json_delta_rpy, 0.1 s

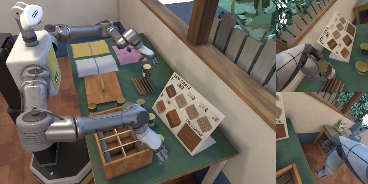R 576 -570 241, -1 0 -100, 69 -72 -1, 77, tips 11 5 134, 25 97 135, 6 97 135, -11 98 131. L 679 15 268, 1 0 -100, -94 34 -1, 50, tips 13 -17 134, 25 -81 135, 6 -85 135, -11 -78 131. Base. Camera 405 -1022 1046, 15 72 -68, 98 -19 2

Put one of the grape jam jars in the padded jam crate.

{"left": {"position": {"x": -12.2, "y": -13.1, "z": 0.0}, "rotation": {"roll": 0.1, "pitch": 0.4, "yaw": -0.8}, "grip": 0.33}}
